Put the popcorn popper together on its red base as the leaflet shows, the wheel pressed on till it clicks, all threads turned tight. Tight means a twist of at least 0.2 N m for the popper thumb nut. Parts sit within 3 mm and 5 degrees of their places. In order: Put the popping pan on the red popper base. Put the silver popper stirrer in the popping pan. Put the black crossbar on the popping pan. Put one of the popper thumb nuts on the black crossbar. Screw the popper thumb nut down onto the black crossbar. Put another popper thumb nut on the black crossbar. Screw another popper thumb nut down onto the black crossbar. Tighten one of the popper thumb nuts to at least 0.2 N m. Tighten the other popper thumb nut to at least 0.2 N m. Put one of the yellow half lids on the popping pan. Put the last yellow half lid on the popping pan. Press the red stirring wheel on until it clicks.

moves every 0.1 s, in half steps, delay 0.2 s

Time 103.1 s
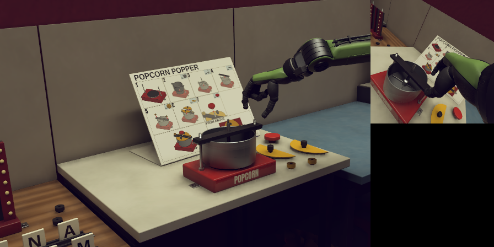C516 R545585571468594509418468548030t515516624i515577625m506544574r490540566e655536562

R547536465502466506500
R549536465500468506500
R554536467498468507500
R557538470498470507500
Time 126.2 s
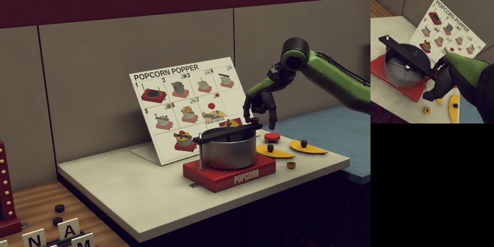C516 R547593570500600500438500579047t515507625i517594625m506544574r490540566e627580549

R508500510499506498500i498492501
R512500508500506500500i498492500
R515500507500506500500i498491500
R520500508500508500500i497490500
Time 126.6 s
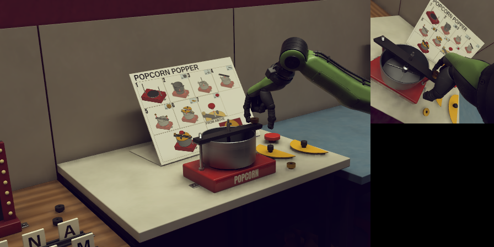C516 R547593571500600500440500580045t515507625i517591625m506544574r490540566e627579549

R519500506499508498500i497489500
R520500501499506498500i498487500
R518500496i500487500
R514500493500502500500i502487501
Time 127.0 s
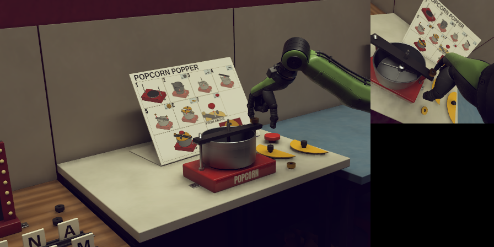C516 R549593573500600500444500583045t515507625i513591625m506544574r490540566e629579551

R511500489
R508500486
R503500486500498500500
R499500485500496500500i503497500
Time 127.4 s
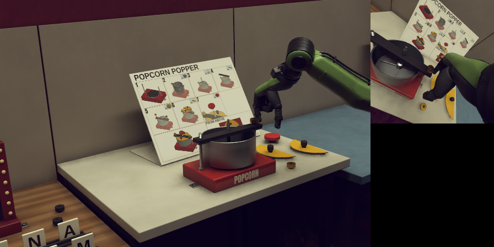C516 R552593572500600500445500584041t515507625i513581626m506544574r490540566e631580551

R496500484500494500500i503499500
R492500484500492500500i503501500
R488500485500492500500i503504500
R485500489500492500500i502506500
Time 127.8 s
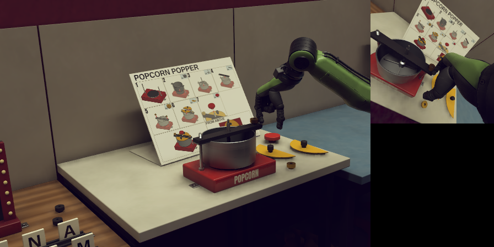C516 R553593570500600500444500583039t515507625i514578625m506544574r490540566e631581551

R484502491500492500500i502509500
R483504494i502512500
R482504496500494500500i501514500
R483504500i500515500
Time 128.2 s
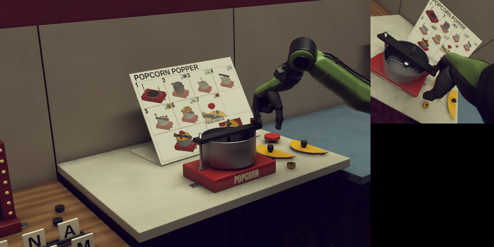C516 R551592568500600500440500580038t515507625i516577625m506544574r490540566e630581549

R484504504500496500500i499516500
R486504507i499516499
R489502511i499514499
R494500513499502498500i498508499
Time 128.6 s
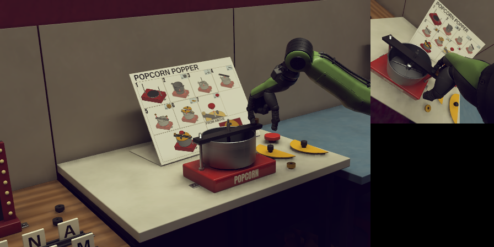C516 R547593568500600500437499578044t515507625i518588626m506544574r490540566e628581548

R498500511500504500500i498503499
R502500510500504500500i498494500
R504500509500504500500i499492501
R505498509500504500500i499491501
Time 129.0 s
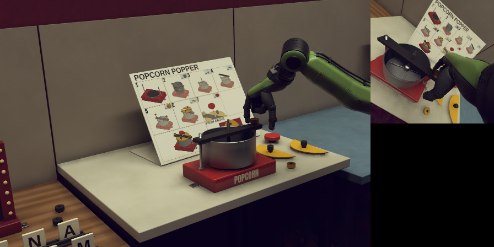C516 R547593570500600500439500579047t515507625i516595625m506544574r490540566e628580549

R510500509500506500500i499491501
R514500508500506500500i499492500
R517500506500506500500i498491500
R518500504500506500500i498489500
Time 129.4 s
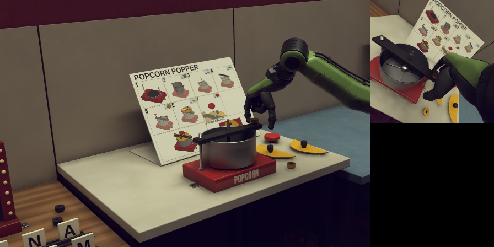C516 R547593572500600500441500581046t515507625i516592625m506544574r490540566e628580549

R520500501499506498500i498488500
R518500497499506498500i500486500
R517498494i501486500
R514498491500502500500i502487501
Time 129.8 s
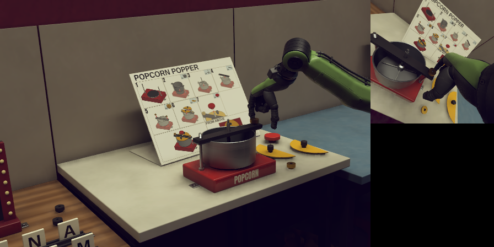C516 R550593573500600500445500583045t515507625i513590625m506544574r490540566e630580551

R508498488
R505500485500498500500i502492500
R500500483500496500500i502495500
R496500484500494500500i502498500
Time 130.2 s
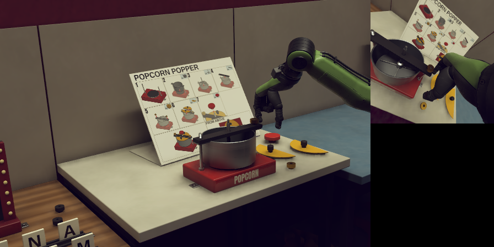C516 R553593572500600500445500584040t515507625i514581625m506544574r490540566e631581551

R493500486500492500500i502501501
R489502487500492500500i502504501
R487502488500492500500i502506500
R485502489500492500500i502508500
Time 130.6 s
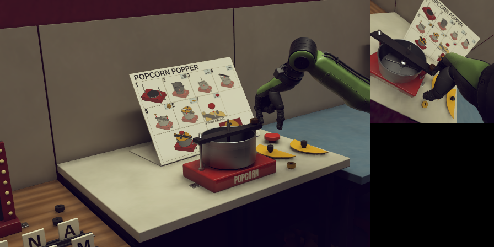C516 R552593570500600500443500582038t515507625i514577625m506544574r490540566e631581550

R482502492i502511500
R483504496500494500500i502513500
R483504500i501515500
R484504504500496500500i500516499
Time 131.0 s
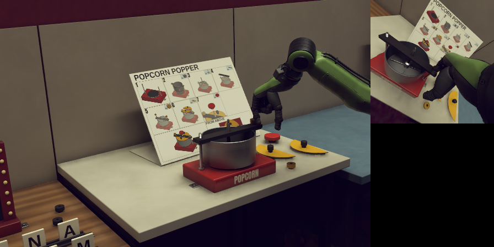C516 R550593568500600500439500579039t515507625i517578626m506544574r490540566e630581549

R485502506i499516499
R488502509i499516499
R492502514i498512498
R497500514500502500500
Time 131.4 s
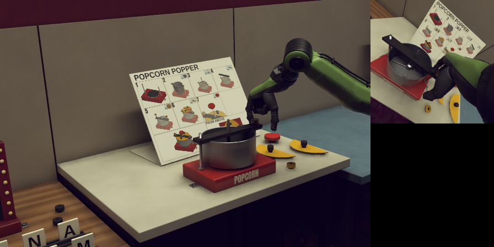C516 R547593568500600500437500578044t515507625i518590626m506544574r490540566e628581548

R500500511500504500500i498496500
R504498509500506500500i499492501
R505498507500506500500i499491502
R509500507500506500500i499491501
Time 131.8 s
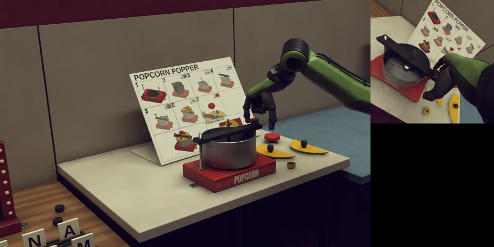C516 R547593570500600500439500579047t515507625i516595624m506544574r490540566e628580549

R514500508500506500500i499490501
R515500507500506500500i499490500
R517500504499506498500i498489500
R520500503499506498500i497488500
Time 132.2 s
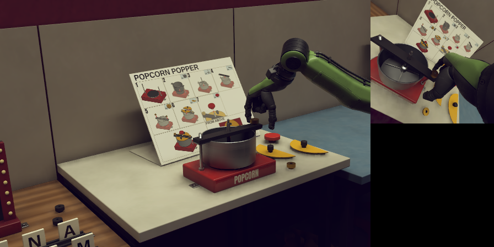C516 R547593572499600500442499581046t515507625i517592625m506544574r490540566e628580550

R524500502499506498500i497486500
R523500500499506498500i497485500
R517500500i499483500
R509496501500504500500
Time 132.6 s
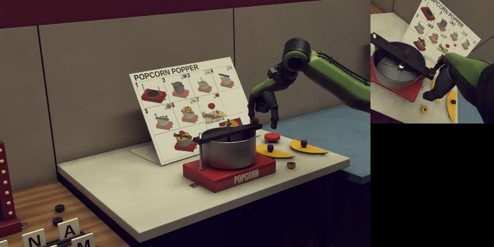C516 R550593573500600500445500583046t515507625i514592625m506544574r490540566e629580551

R503496503500504500500
R503498507500506500500i501499501
R505498507i501507501
Ri501509501
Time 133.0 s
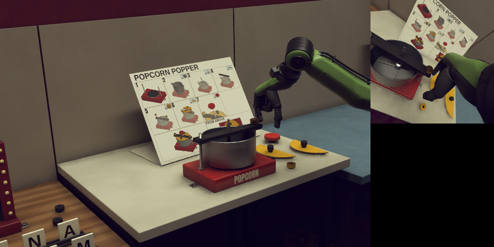C516 R552593574500600500448500585038t515507625i514577625m506544574r490540566e631580552

Ri501507500
hold
Rt500502500i500499500
R500490500t500504500i500497500
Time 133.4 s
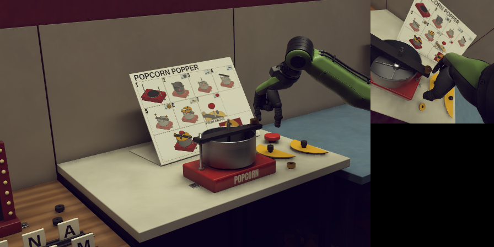C516 R552592574500600500449500586043t515507625i515586626m506544574r490540566e631579552

R500476500500502500500
R501466504501502502500t500503500i500497500
R505468507503502503500t500503500i500497500
R514496520510502509500t500503500i500496500
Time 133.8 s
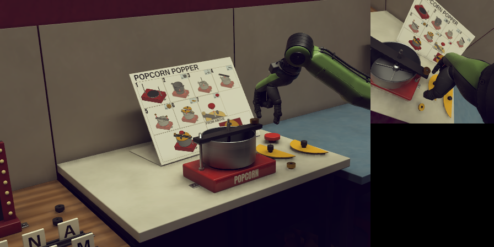C516 R552589575500600500449500586037t515511625i515583626m506544574r490540566e629578553

R525530533517500517500t500503500
R536556533518496521500i500497500
R539560524517490522500t500507499i500492499m500500498r500500498
R538558509514486520500t500501500i500498500m500500501r500500501
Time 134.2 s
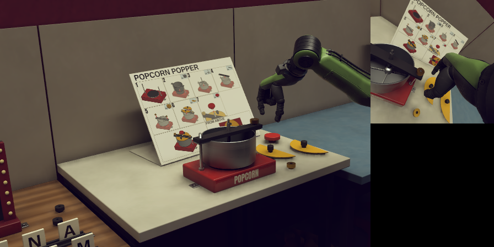C516 R555591580491599509450488586032t515514625i515579626m506544574r490540566e636579557

R537556497510482520500i500502500m500500501
R541554483505478519500
R544550471500474517500t500499500
R548546458495472515500
